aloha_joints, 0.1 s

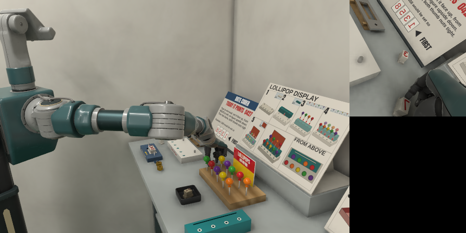R joints 95 65 -117 87 -110 36 -143, 609 -374 824, -1 0 -100, 100 -3 -1, 21, tips 15 21 124, 15 71 126, 6 43 74, -10 40 66, -21 39 59. Torso joints 637. Base. Camera -280 -936 1377, 72 62 -31, 65 -76 -4
[1.655, 1.140, -2.037, 1.518, -1.918, 0.622, -2.493, 0.22, 0.015, 0.021, 0.124, 0.015, 0.071, 0.126, 0.006, 0.043, 0.074, -0.010, 0.040, 0.066, -0.021, 0.039, 0.059, 0.637, 0.000, 0.000, 0.000]

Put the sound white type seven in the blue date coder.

[1.655, 1.140, -2.036, 1.518, -1.919, 0.622, -2.493, 0.15, 0.015, 0.025, 0.124, 0.015, 0.065, 0.126, 0.006, 0.043, 0.074, -0.010, 0.040, 0.066, -0.021, 0.039, 0.059, 0.637, 0.000, 0.000, 0.000]
